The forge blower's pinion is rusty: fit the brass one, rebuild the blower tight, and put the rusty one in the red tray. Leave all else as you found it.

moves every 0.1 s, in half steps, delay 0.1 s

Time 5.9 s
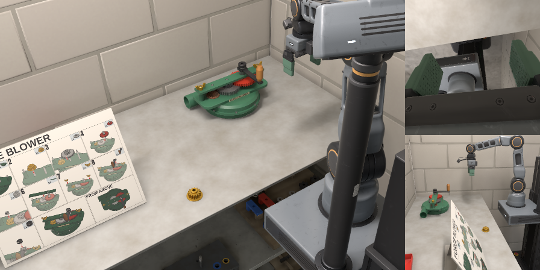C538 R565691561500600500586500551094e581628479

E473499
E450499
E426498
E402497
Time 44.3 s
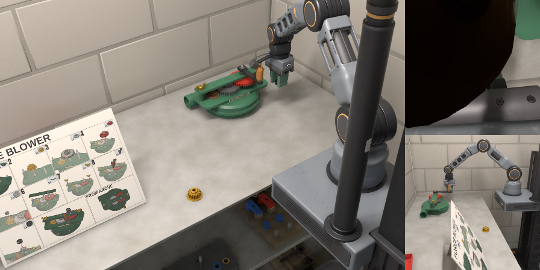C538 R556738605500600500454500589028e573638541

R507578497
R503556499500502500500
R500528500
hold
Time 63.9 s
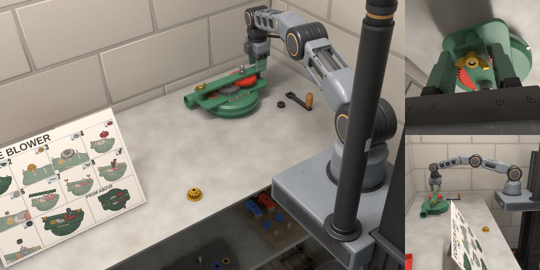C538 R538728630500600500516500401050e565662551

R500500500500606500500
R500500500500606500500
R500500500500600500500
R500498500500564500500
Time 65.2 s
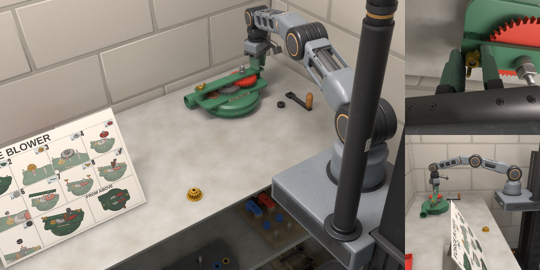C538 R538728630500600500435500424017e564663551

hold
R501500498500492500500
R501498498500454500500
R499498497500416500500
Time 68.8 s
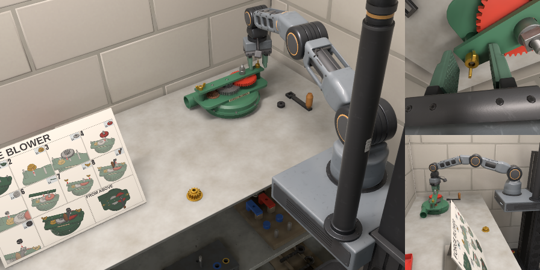C538 R538728630500600500401500488050e564662551

hold
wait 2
R500500500500542500500
R500502500500586500500
R500502500500606500500
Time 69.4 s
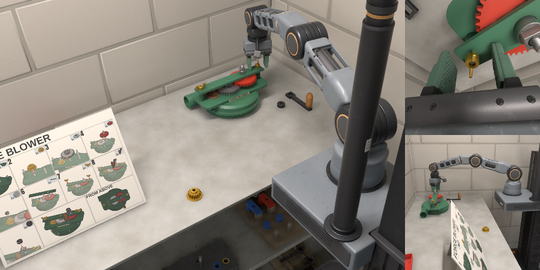C538 R538728630500600500400500509050e564663551

R500500500502606501500
R500498500502604501500
R500498500500606500500
R500500500500606500500
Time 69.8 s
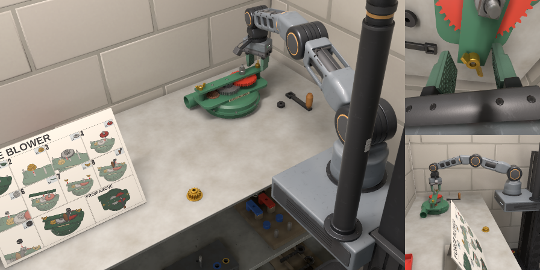C538 R538728630500600500435500576050e564663551

R500502500500606500500
R500500500500606500500
R500500500500606500500
R500500500500606500500
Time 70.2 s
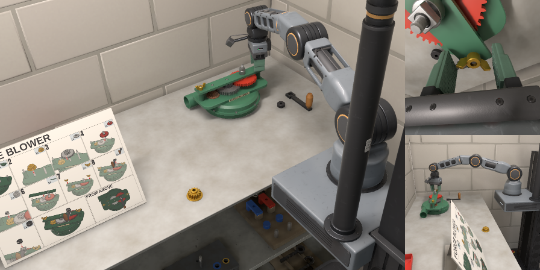C538 R538728630500600500509500600050e564663551

R500500500500606500500
R500500500500604500500
R500500500500606500500
R500500500500606500500
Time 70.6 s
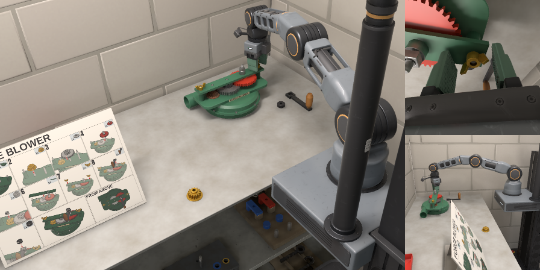C538 R538728630500600499576500565050e564663551

R500500500502604501500
R500500500502606501500
R500498500500606500500
R500500500500606500500
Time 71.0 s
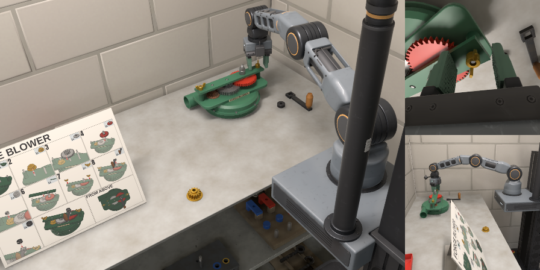C538 R538728630500600500600500492050e565663551

R500500500500604500500
R500498500500606500500
R500500500500606500500
R500502500502606501500
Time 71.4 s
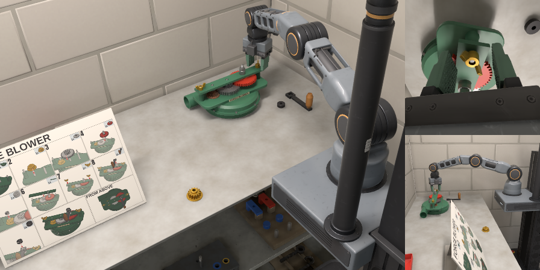C538 R538728630500600500565500424050e565663551

R500500500502604501500
R500498500500606500500
R502500501500606500500
R500500500500606500500
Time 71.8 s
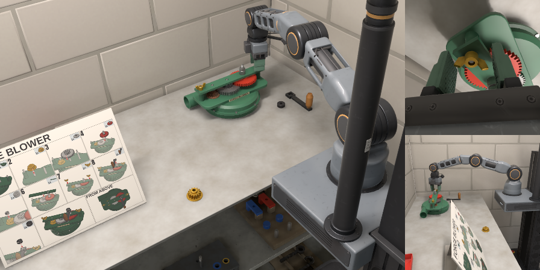C538 R538728630500600500493500400050e565662551

R500498500500604500500
R500500500500604500500
R500502500500598500500
R500500500502564501500
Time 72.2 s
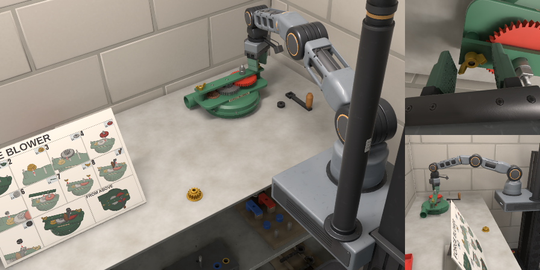C538 R538728630500600500425500434050e565663551

hold
hold
R500500500498500499460
R500500500498500499460
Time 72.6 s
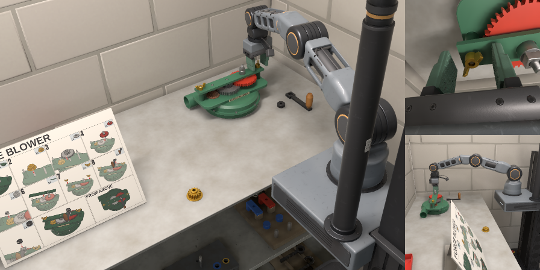C538 R538728630500600500414500449050e565663551

R500500500500500500460
R500500500502498501460
R500500500500500500463
hold
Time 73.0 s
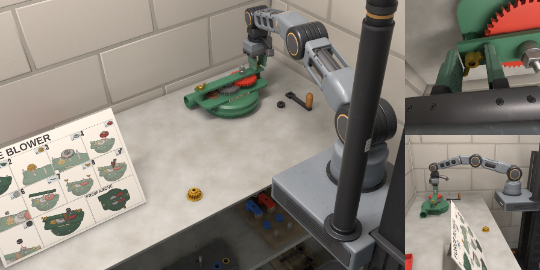C538 R538728630500600500414500449023e565663551

hold
hold
R500500500500492500500
R500498500500456500500
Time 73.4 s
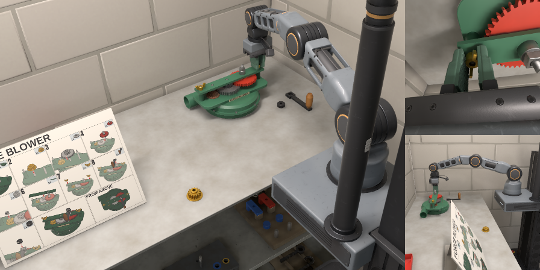C538 R538728630500600500414500449016e565663551

R500498500500416500500
R498498499500398500500
R498498499500396500500
R498498499500394500500
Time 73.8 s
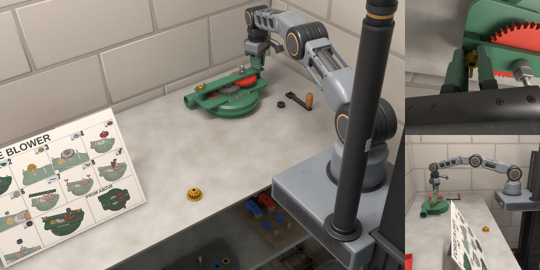C538 R538728630500600500458500409016e565662551

R498498499500394500500
R498498499500394500500
R498498499500394500500
R498498499500394500500
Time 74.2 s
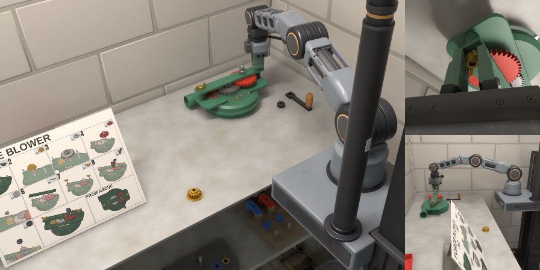C538 R538728630499600500534501406016e565662551

R499498497498394499500
R499498497498394499500
R499498497500394500500
R499498497500394500500
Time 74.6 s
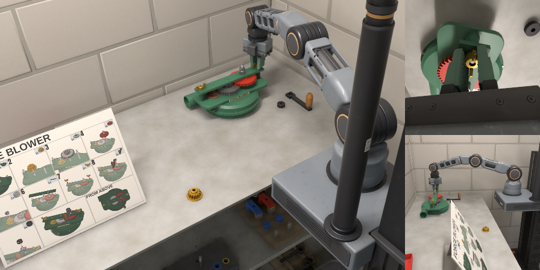C538 R538728630499600500591501458016e565662551

R499498497498394499500
R499498497498394499500
R499498497501396498500
R499498497501394498500
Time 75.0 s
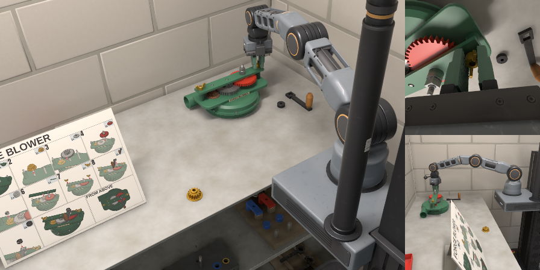C538 R538728630499600500594501533016e565663551

R499498497498394499500
R499498497498394499500
R499498497499394497500
R499498497499394497500
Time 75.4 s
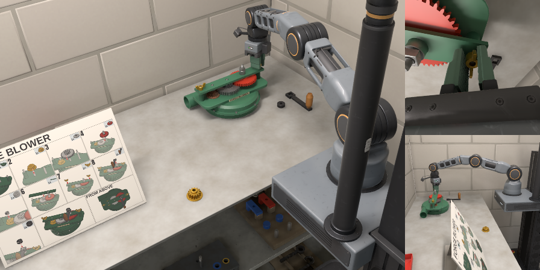C538 R538728630499600500543501590016e565663551

R499498497501394498500
R501498498500394500500
R501498498499394497500
R501498498501394498500
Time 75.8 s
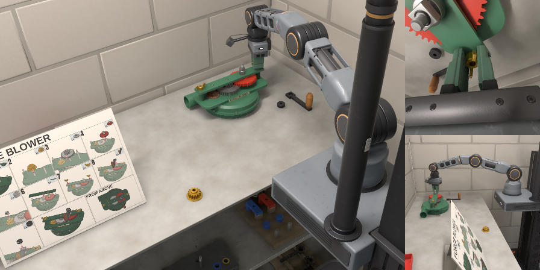C538 R538728630500600500467500594016e565663551

R501498498500394500500
R501498498498394499500
R498498499500394500500
R498498499500394500500
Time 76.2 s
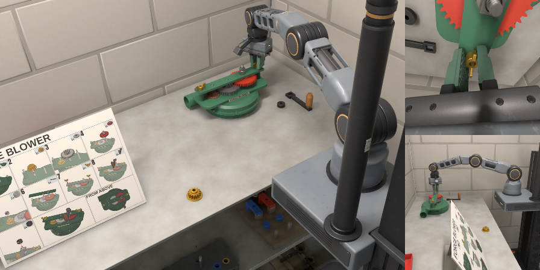C538 R538728630500600500410500544016e565663551

R498498499500402500534
R500498500500436500500
hold
hold
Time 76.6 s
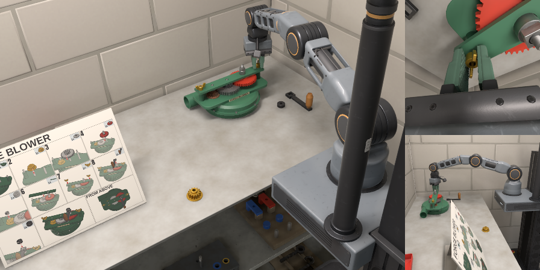C538 R538728630500600500401500488016e565663551

hold
hold
hold
hold
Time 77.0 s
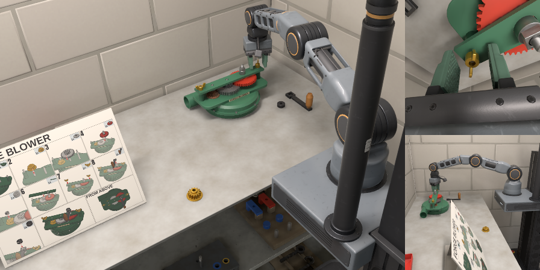C538 R538727630500600500401500488049e565663551

hold
hold
R500500500500542500500
R500502500500586500500
R500502500500604500500
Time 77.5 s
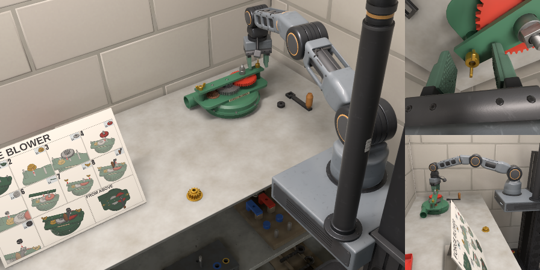C538 R538727630500600500400500509050e565663551

R500500500500604500500
R501500498500604500500
R501500498500604500500
R500500500500604500500
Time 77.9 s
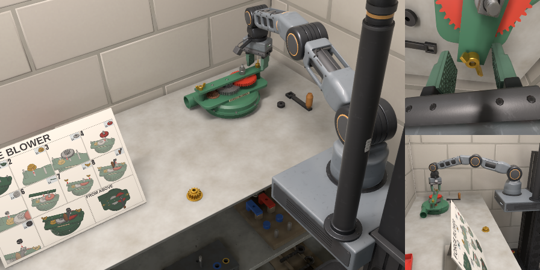C538 R538728630500600500435500576050e565663551

R500500500500604500500
R500500500500604500500
R500498500500604500500
R500500500500604500500
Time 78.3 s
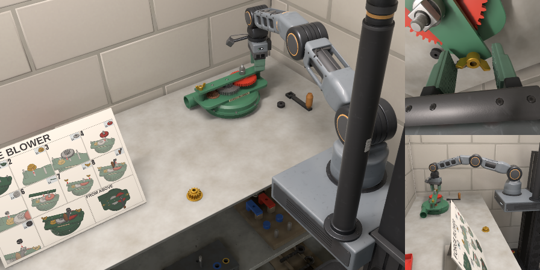C538 R538728630500600500507500600050e565663551

R500500500500604500500
R500500500500606500500
R500500500500598500500
R500500500500562500500
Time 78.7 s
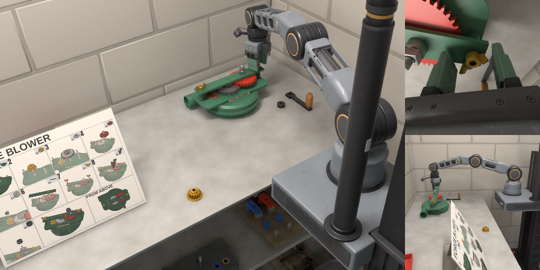C538 R538728630500600500574501567050e565663551

hold
hold
R500500500500500500460
R500500500500500500460
R500500500500500500460
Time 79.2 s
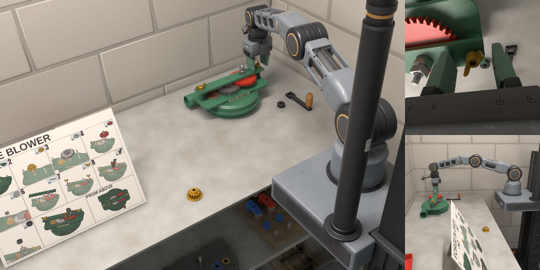C538 R538728630500600499585501552050e565663551

hold
R500500500500500500460
R500500500500498500463
hold
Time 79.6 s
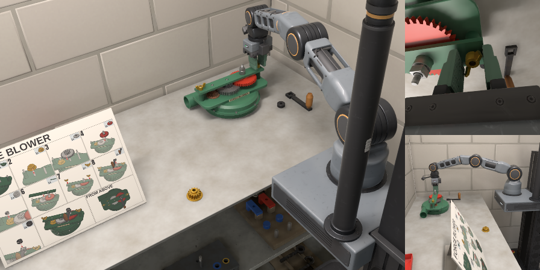C538 R538728630500600500585501552019e565663551

R498500499500500500500
hold
hold
R498500499500492500500
R498498499500454500500
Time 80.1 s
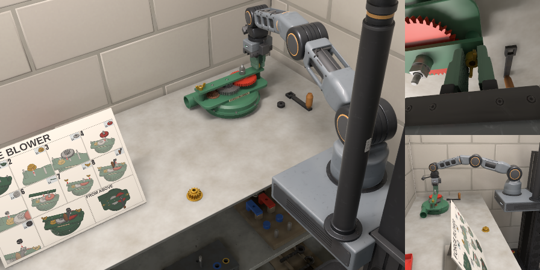C538 R538728630500600500585500553016e565663551

R498498499500414500500
R498498499500392500500
R498498499500388500500
R498496499500388500500
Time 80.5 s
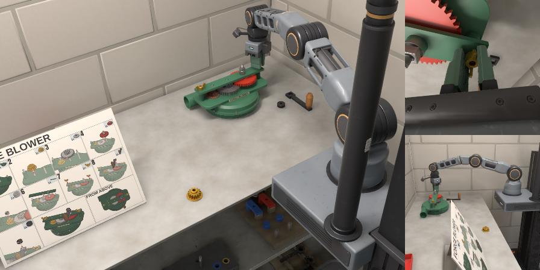C538 R538728630500600500538500592016e565663551

R498496499498388499500
R498496499498386499500
R498496499500388500500
R499496497500388500500
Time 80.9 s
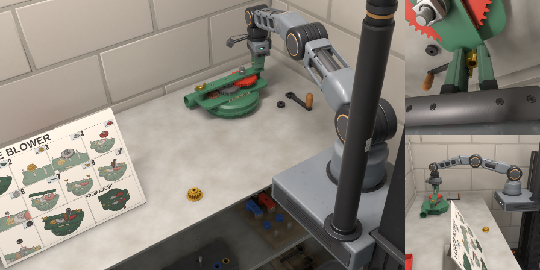C538 R538728630500600500458500591016e565663551

R499496497500386500500
R499496497498386499500
R498496499498396499500
R498498499500434500500
